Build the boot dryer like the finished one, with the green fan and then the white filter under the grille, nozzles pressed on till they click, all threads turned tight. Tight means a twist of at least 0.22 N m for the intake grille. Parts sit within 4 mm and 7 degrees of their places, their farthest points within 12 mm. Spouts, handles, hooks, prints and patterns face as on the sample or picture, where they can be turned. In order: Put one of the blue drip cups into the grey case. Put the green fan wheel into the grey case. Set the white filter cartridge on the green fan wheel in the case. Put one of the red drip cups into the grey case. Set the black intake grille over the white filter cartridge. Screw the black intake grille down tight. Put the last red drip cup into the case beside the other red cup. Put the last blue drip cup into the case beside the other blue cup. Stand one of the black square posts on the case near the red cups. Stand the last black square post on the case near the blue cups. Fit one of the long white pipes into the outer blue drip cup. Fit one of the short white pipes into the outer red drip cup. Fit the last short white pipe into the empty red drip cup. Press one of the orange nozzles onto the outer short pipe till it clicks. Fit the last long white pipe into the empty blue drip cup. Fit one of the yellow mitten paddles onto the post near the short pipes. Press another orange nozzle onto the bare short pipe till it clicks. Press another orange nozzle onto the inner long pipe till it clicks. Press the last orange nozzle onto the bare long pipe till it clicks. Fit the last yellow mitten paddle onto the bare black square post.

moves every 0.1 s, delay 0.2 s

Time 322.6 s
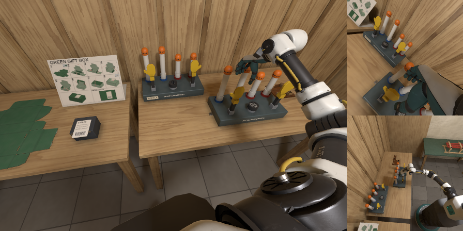C549 R583602400500600500462500592070t515504625i521589625m504589626r487590622l472591608e601578301 E475548

hold
hold
hold
hold
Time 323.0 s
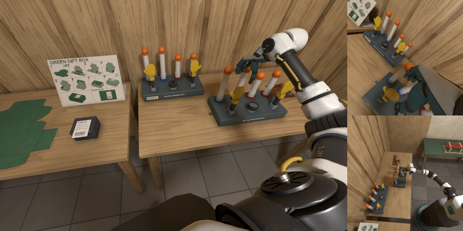C549 R583602400500600500462500592070t515504625i521589625m504589626r487590622l472591608e600578301 E475548

hold
hold
hold
hold
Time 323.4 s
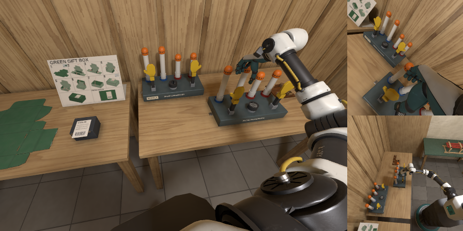C549 R583602400500600500462500592070t515504625i521589625m504589626r487590622l472591608e600578302 E475548

hold
